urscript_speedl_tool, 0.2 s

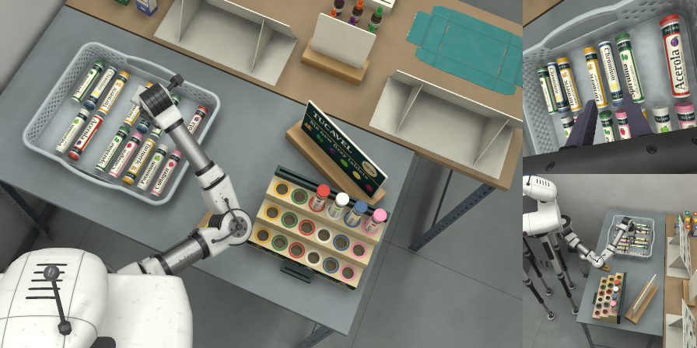R -195 1488 779, -15 91 39, 86 32 -40, 35. Base. Camera 2494, 7 93 37, 100 -7 0

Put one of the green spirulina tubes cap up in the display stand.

speedl(in_tool([0.036, -0.191, 0.145, -0.04, -0.22, -0.01]), a=5)
rq_move(174)
set_base([0.000, 0.000, 0.00])
